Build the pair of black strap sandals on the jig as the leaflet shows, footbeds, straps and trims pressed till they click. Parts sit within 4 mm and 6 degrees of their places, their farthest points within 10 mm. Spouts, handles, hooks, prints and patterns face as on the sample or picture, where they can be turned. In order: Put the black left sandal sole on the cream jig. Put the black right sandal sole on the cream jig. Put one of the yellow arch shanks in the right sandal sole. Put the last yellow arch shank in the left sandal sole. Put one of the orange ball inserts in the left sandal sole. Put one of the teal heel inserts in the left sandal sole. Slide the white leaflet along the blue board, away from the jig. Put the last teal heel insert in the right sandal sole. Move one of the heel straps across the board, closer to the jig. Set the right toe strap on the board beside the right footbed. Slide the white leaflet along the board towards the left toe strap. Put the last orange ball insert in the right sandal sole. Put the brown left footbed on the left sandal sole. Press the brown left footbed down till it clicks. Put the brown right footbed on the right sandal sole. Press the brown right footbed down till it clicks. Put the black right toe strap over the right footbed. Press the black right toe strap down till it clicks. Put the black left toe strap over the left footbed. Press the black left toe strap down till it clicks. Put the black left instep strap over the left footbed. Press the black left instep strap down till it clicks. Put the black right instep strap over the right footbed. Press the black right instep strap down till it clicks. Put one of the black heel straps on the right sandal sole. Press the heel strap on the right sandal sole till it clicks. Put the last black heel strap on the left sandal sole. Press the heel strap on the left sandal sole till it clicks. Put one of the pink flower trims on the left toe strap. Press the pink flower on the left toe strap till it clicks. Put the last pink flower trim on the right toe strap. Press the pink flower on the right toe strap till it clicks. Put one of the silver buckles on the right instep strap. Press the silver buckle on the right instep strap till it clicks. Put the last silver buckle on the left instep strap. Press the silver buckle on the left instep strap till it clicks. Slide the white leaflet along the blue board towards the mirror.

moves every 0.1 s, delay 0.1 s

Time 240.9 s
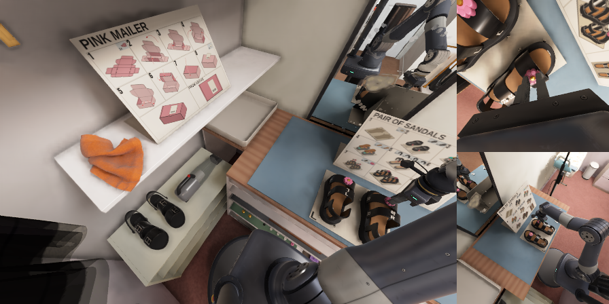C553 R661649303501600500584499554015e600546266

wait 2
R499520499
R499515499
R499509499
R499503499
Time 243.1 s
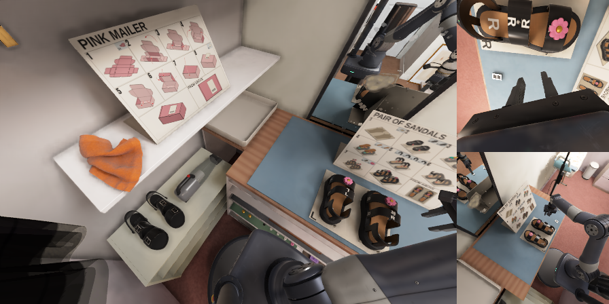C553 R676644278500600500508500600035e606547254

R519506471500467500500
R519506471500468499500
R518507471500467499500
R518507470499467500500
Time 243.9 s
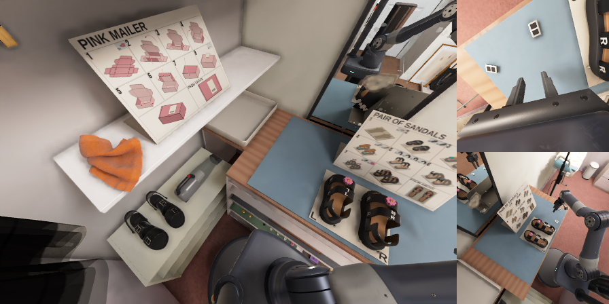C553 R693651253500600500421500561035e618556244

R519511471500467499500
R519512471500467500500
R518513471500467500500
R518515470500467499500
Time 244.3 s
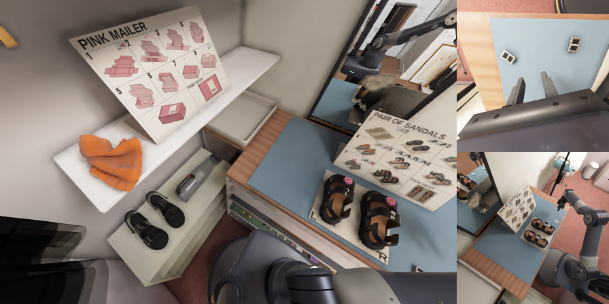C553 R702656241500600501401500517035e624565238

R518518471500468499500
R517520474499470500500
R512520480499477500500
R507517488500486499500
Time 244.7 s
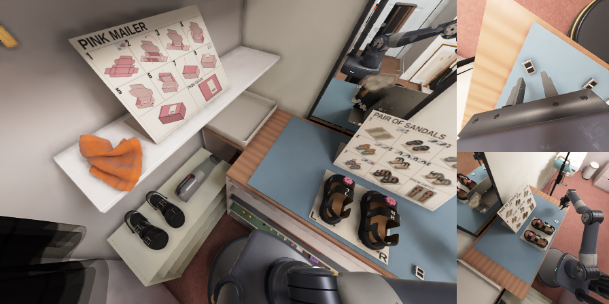C553 R709665230500600500403500474035e630576232

R503509495500494499500
R500503499
hold
R499499501500500500500
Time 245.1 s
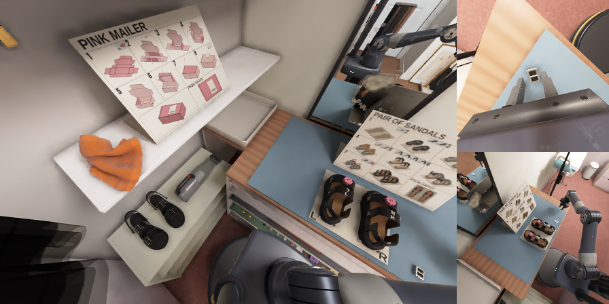C553 R710668228501600500405501469035e631578231

hold
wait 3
R498499500
hold
hold
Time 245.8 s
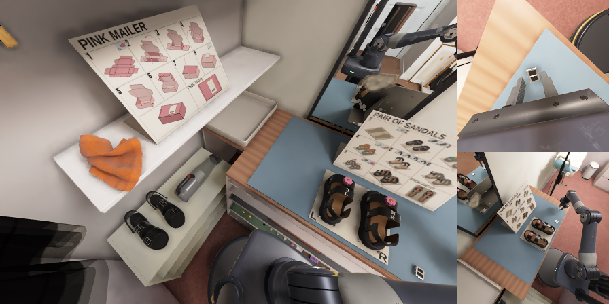C553 R710667229501600500405501469035e631578231

hold
R499506501
R499514502
R499515502
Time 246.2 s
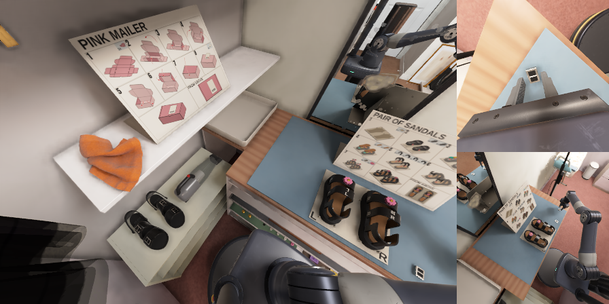C553 R710670229501600500405501469035e632579232

R498510501
hold
R499500500
hold
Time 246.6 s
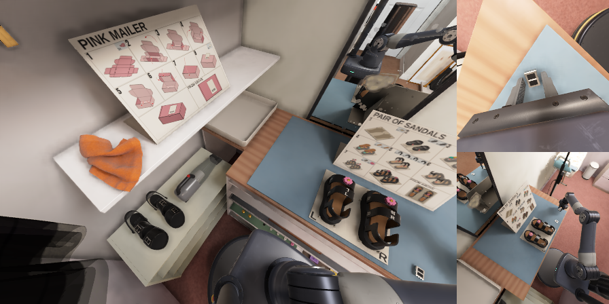C553 R710673229501600500405501469035e632580232

hold
R499499500500500500465
hold
hold
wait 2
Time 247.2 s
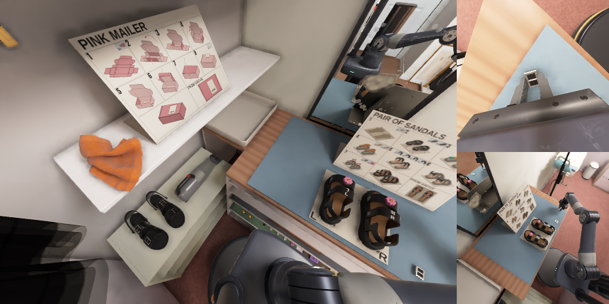C553 R710673229500600500405500469023e632580232

hold
R497493502500501500500
R493482507500503500500
R484472516500507500500
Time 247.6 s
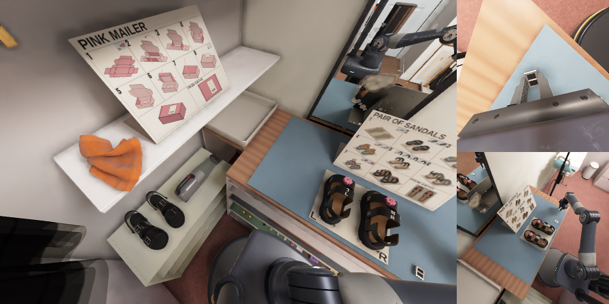C553 R709670231500600500404501471023e631577232

R472467527500512500500
R463466536500516500500
R459467540500518500500
R458470542501519501500
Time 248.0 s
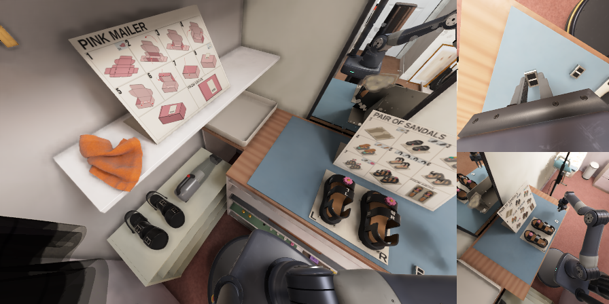C553 R695656244501600500400501492023e619558239

R457473543501519501500
R457475543500519501500
R456477543500519501500
R455479544500520501500
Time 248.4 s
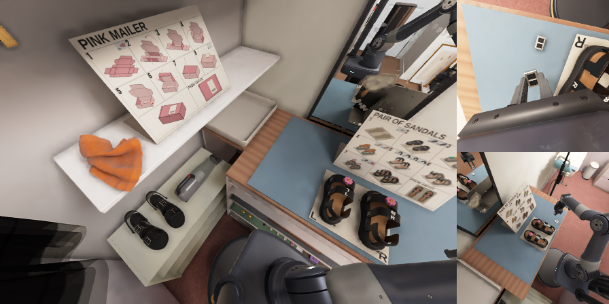C553 R676646263501600500402501521023e605544247

R455481545501520500500
R456485545501520500500
R458489543500519501500
R465497535500516501500
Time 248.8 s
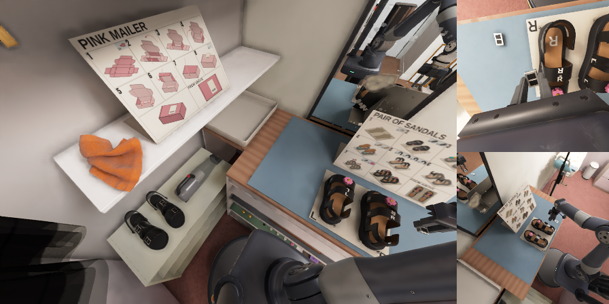C553 R657639282501600500413501549023e591536253

R476506523501511501500
R487509512501506500500
R496505505
hold
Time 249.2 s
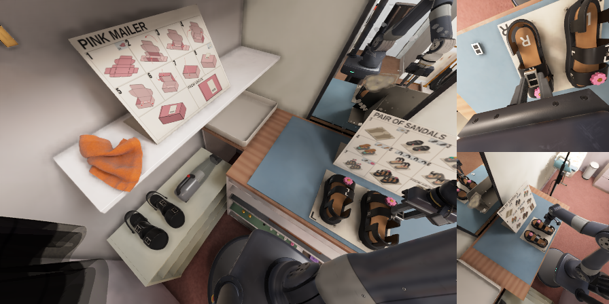C553 R650642288501600500418500558023e588536255

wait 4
R500500499
hold
hold
hold
R500502500
R500504501500501501500
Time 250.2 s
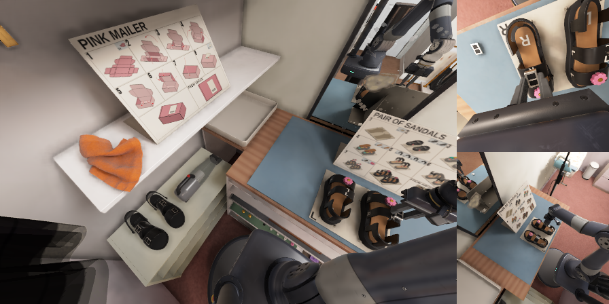C553 R651642288500600501418500558023e589536256

R500506501
R500506500
R499505499
R500504499
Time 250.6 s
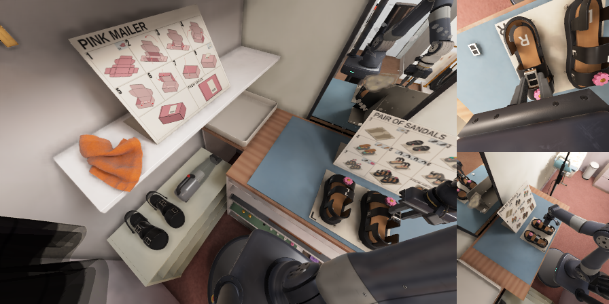C553 R651644289499600500419499558023e590537256

hold
hold
R500501499500500500510
R500501499500500500509
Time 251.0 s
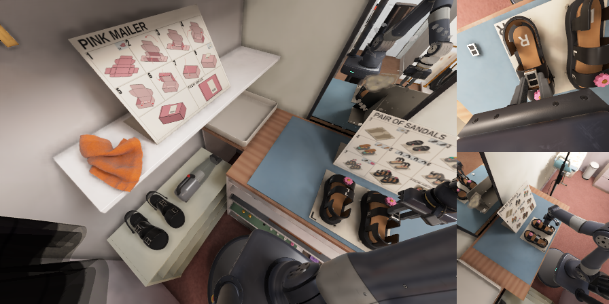C553 R651645289499600501419499558024e591537256

hold
hold
R499499500
R499496500
R499492499
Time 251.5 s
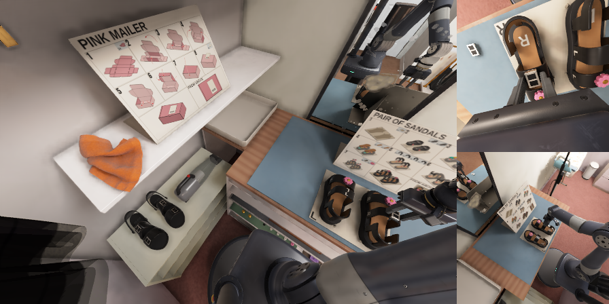C553 R651645288499600500419499558032e590537256

R499491499
R500493499
R500496500
hold
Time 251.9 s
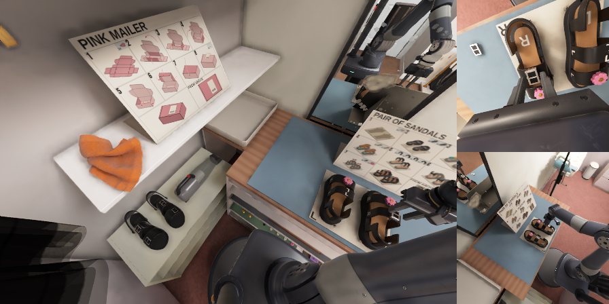C553 R651642288499600501419499558032e589536256

hold
hold
R499499499500500500482
hold
hold
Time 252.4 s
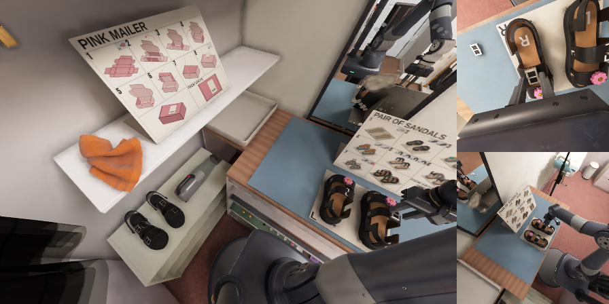C553 R651642288499600500419499558019e589536256

hold
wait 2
R500502500500500499500
R500507499
R499512499
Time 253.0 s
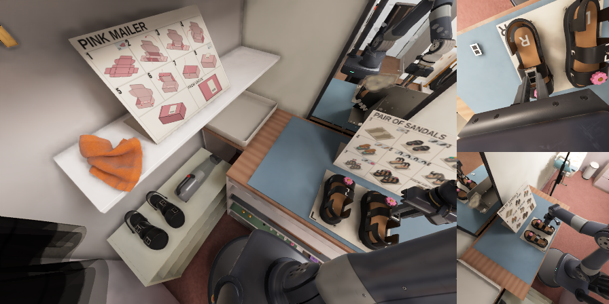C553 R651643288500600500419500558014e589536256

R499514499
R499517499
R499519499
R500520499
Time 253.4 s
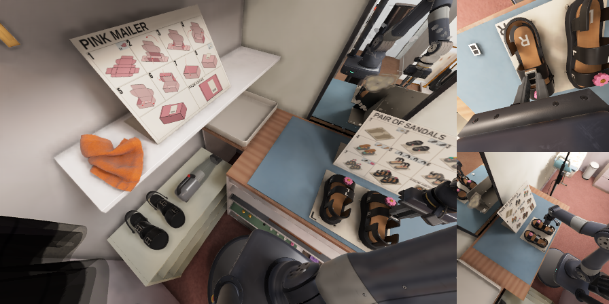C553 R651644289501600501419500558014e590537256

hold
R500519499
R500518499
R500514499
R500508499
R500502499
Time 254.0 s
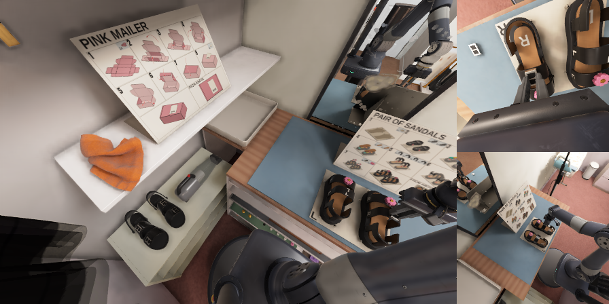C553 R651643289501600501419500558014e590537256

R500496499
R500493499
hold
R499498500
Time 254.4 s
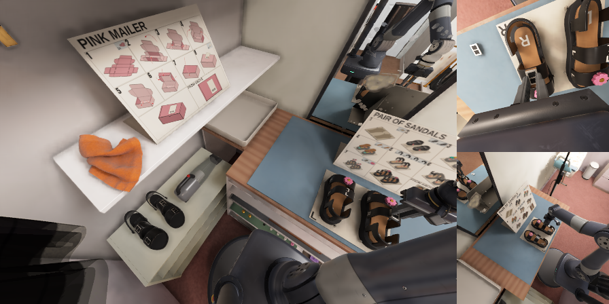C553 R651642288500600500419500558014e589536256

hold
hold
hold
R502491494500500500521
